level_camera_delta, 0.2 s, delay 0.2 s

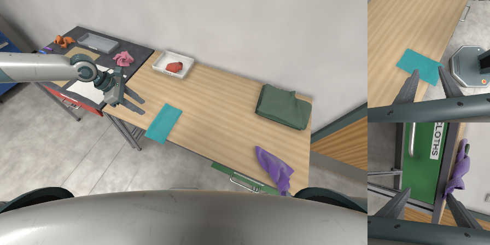R 495 847 44, 40 33 85, 14 -94 30, 94. L -190 549 400, 48 87 6, 14 -1 -99, 50. Base. Head 0 60. Camera 1610, 0 87 50, 100 0 0

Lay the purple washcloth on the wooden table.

R501492504502500499471 L501500500500500500500 B500500500
